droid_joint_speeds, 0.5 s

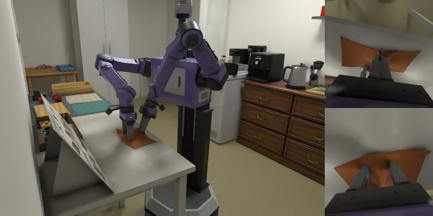R joints 103 20 67 104 -58 -82 -59, 431 -17 23, 0 0 -100, -31 -95 0, 56. L joints 140 0 48 133 -90 -42 125, 356 7 39, 37 -10 -92, 27 96 0, 3. Torso joints 659. Base. Camera 1077 823 503, -69 -65 -31, -69 73 1

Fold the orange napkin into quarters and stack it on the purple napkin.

[-0.03, -0.01, -0.02, -0.02, -0.04, 0.03, -0.01, 0.40, 0.00, 0.00, 0.00, 0.00, 0.00, 0.00, 0.00, 0.99, 0.000, 0.000, 0.000, 0.000]
